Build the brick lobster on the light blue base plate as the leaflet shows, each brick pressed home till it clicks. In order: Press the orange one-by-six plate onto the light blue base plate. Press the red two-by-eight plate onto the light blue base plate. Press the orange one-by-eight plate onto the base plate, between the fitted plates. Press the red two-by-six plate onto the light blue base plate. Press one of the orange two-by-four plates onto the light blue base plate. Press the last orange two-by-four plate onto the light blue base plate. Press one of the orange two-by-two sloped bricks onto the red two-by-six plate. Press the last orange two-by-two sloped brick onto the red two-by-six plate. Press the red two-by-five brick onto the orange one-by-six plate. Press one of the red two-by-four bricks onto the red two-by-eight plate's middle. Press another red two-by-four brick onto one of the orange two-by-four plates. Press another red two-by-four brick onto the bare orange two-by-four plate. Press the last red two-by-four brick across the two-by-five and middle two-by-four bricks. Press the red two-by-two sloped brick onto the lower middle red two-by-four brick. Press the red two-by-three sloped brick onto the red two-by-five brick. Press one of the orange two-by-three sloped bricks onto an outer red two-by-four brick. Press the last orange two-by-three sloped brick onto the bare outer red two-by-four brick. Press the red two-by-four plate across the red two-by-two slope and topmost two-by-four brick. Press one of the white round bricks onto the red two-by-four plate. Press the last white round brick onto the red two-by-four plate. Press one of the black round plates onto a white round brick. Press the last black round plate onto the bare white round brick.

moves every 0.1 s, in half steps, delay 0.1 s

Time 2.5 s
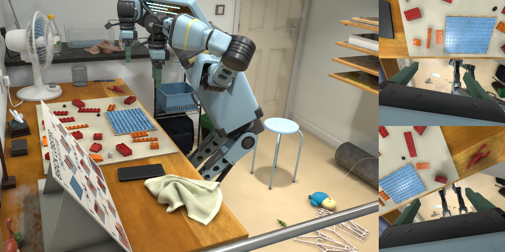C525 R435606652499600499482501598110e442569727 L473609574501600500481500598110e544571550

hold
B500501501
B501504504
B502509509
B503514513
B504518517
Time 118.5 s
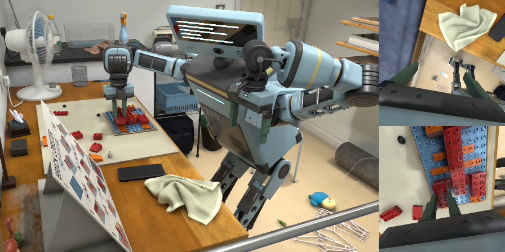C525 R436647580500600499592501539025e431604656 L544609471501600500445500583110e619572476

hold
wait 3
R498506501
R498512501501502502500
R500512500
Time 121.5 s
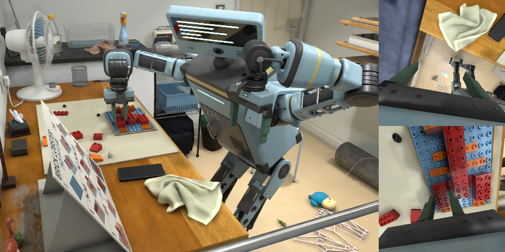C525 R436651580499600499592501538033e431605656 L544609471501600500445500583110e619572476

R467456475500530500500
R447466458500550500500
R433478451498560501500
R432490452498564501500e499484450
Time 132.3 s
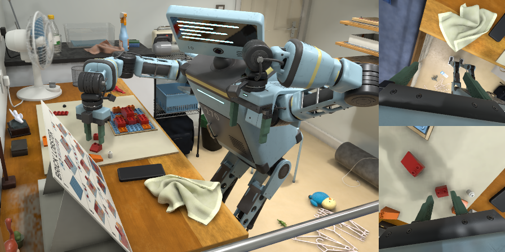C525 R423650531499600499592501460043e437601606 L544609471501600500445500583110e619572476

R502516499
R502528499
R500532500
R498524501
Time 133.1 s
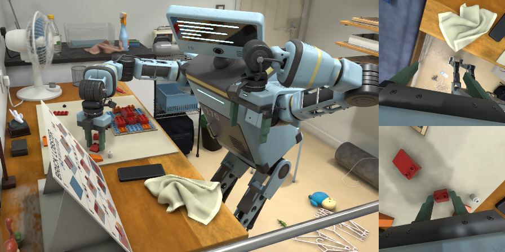C525 R423657530499600499592501460043e436605607 L544609471501600500445500583110e619572476

R500500500500500500460
R500500500500500500460
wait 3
R500500500500500500469
hold
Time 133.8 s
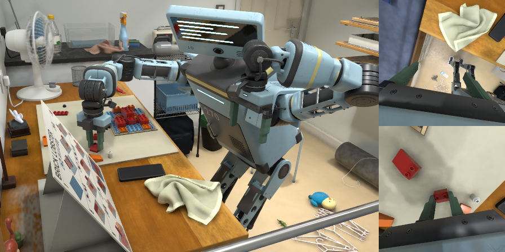C525 R423657530499600499592501460031e436605607 L544609471501600500445500583110e619572476

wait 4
R502474506500496500500
R508448517500492500500
R519440544500482500500
R530448571502470499500
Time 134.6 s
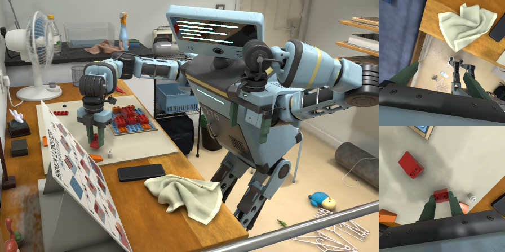C525 R424651532499600499593501463030e436602608 L544609471501600500445500583110e619572476

R537458586502464499500
R539470589500462497500
R540478590502462499500
R540484590502462499500
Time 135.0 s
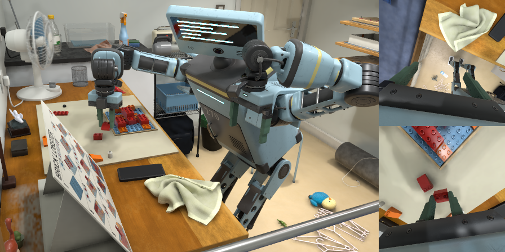C525 R431642549499600499599501487030e432598626 L544609471501600500445500583110e619572476

R540488590502462499500e495498585
R539490592502462499500e500498581
R540494590502462499500e503504582
R538496584502462499500e506506582
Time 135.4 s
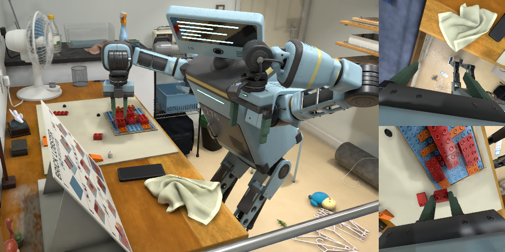C525 R440640568498600499599502515030e430597644 L544609471501600500445500583110e619572476

R532502569502470499500
R522506551502478499500
R512516529502488499500
R505520509
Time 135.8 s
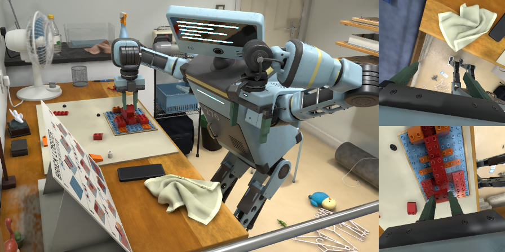C525 R447640583498600499593502537030e432599658 L544609471501600500445500583110e619572476

R500514500
hold
hold
R500500500
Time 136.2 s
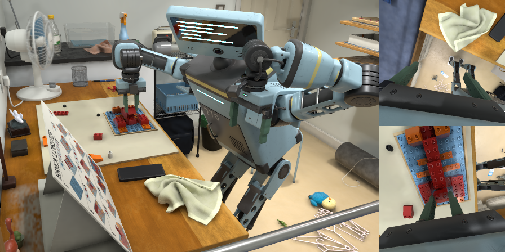C525 R447642585499600500592501538030e432600659 L544609471501600500445500583110e619572476

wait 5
R502506499499500498500
R502510499
R500514500
R500518500
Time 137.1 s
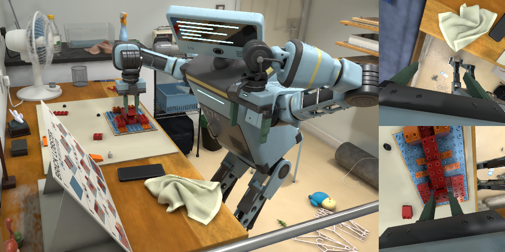C525 R447644584500600499592501538030e432601659 L544609471501600500445500583110e619572476

R498518501
R500514503
R500510503
R500508500
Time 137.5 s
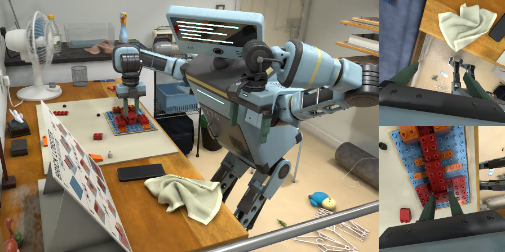C525 R447647585500600499592501538030e432603660 L544609471501600500445500583110e619572476

R500508500
R500508500
R500512500
R500518500
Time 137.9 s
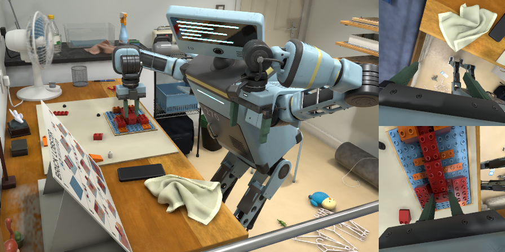C525 R447649585499600499592501538030e432604660 L544609471501600500445500583110e619572476

R500524500
R500526500
R500528500
R500526500
R500516500
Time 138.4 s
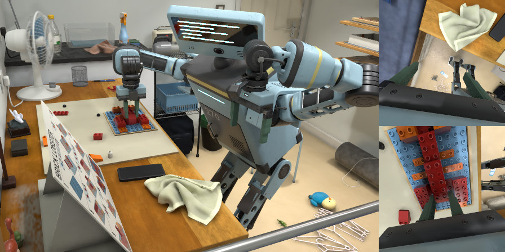C525 R447649585499600499592502538030e431604660 L544609471501600500445500583110e619572476

R501508502
R501504502
hold
hold
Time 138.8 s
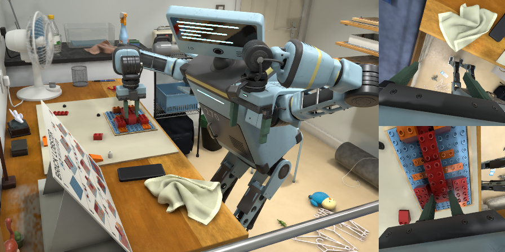C525 R447649585499600499592501538030e431604660 L544609471501600500445500583110e619572476

R500510500
R500516500
R500526500e500504503
R501534502
R501536502
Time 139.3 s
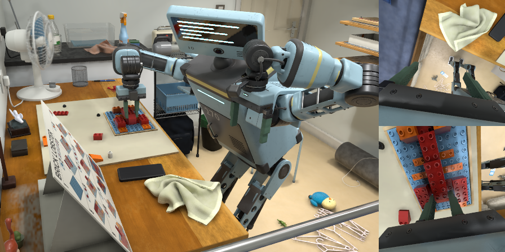C525 R447649585499600499592501538030e432604660 L544609471501600500445500583110e619572476

R501534502
R501520502
R500508500
R500504500
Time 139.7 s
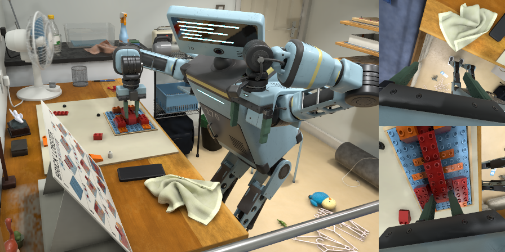C525 R447649585499600498592502538030e432604660 L544610471501600500445500583110e619572476

hold
hold
hold
R500504500500500500510
R500504500500500500508
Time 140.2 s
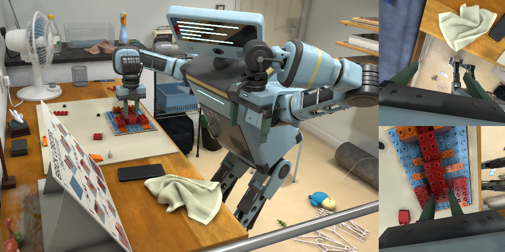C525 R447649585499600498592502538030e432604660 L544609471501600500445500583110e619572476

hold
hold
hold
hold
R500476500
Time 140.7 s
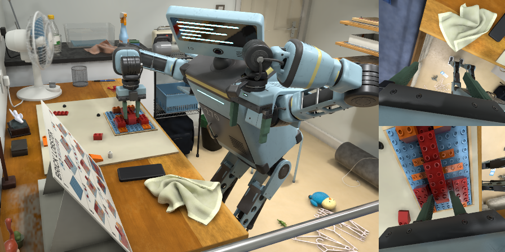C525 R447650585499600498592502538038e432604660 L544609471501600500445500583110e619572476

R496454495500500500504
R479450476502506499500
R457460455502512499500
R441478437500516500500e494484444
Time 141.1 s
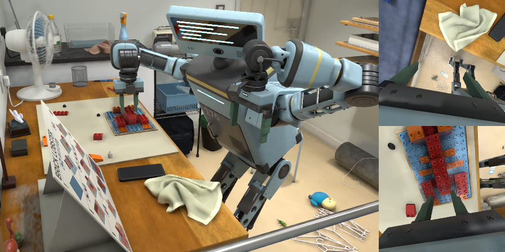C525 R444641581499600499593501536042e432601658 L544609471501600500445500583110e619572476

R434494429500518500500e495488438
R433506428500518500500e495496435
R434514429500518503500
R439524436500518503500
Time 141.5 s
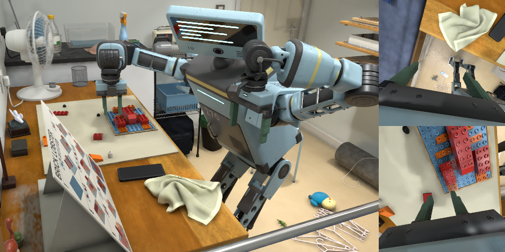C525 R430640566500600499597500523042e430599644 L544609471501600500445500583110e619572476

R447532445500516500500
R462536461500510500500
R477536477500506503500
R490532490
